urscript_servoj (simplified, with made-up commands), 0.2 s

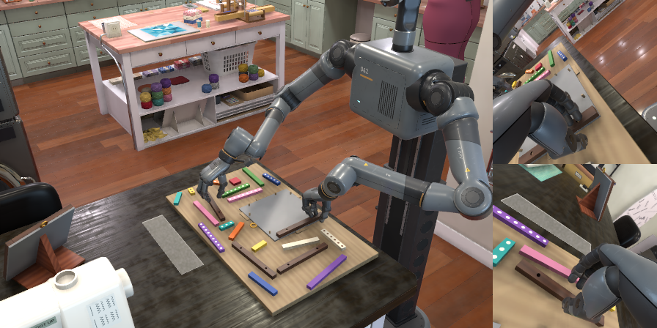R joints 23 43 -43 96 15 -60 56, 618 -217 59, 4 -1 -100, 100 -8 4, 24, tips 17 27 123, 25 67 124, 6 67 124, -13 40 66. L joints 17 51 -54 128 53 -58 -21, 364 45 52, 0 3 -100, -10 99 3, 22, tips 17 -26 123, 25 -63 123, 6 -65 124, -13 -40 66. Torso joints 844. Base. Camera 1130 1017 997, -40 -76 -52, -88 48 -2
right: servoj([0.4076, 0.7456, -0.7515, 1.6819, 0.2643, -1.0500, 0.9827])
right: rq_move(192)
right: set_thumb([0.017, 0.027, 0.123])
right: set_index([0.025, 0.067, 0.124])
right: set_middle([0.006, 0.067, 0.124])
right: set_ring([-0.013, 0.040, 0.066])
left: servoj([0.2897, 0.8874, -0.9430, 2.2404, 0.9328, -1.0064, -0.3601])
left: rq_move(198)
left: set_thumb([0.017, -0.026, 0.123])
left: set_index([0.025, -0.063, 0.123])
left: set_middle([0.006, -0.065, 0.124])
left: set_ring([-0.013, -0.040, 0.066])
set_torso([0.844])
set_base([0.000, 0.000, 0.0000])

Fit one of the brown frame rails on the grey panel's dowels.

right: servoj([0.4120, 0.7440, -0.7516, 1.6782, 0.2682, -1.0514, 0.9803])
right: rq_move(191)
right: set_index([0.025, 0.066, 0.125])
right: set_middle([0.006, 0.067, 0.125])
left: servoj([0.2948, 0.8873, -0.9475, 2.2306, 0.9326, -1.0171, -0.3603])
left: rq_move(187)
left: set_thumb([0.017, -0.027, 0.124])
left: set_index([0.025, -0.069, 0.125])
left: set_middle([0.006, -0.068, 0.125])
set_torso([0.843])
set_base([0.000, 0.000, -0.0002])
